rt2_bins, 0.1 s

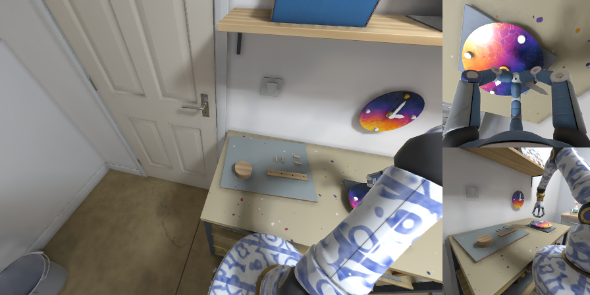R 456 -329 103, 0 0 -100, 100 -5 0, 13, tips 0 -15 133, 12 7 132, -12 7 133. Base. Camera 16 171 686, 65 17 -74, 25 -97 0

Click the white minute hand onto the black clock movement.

0 124 119 126 128 128 130 255 128 128 128 128 128 128 128 128 128 128 128 128
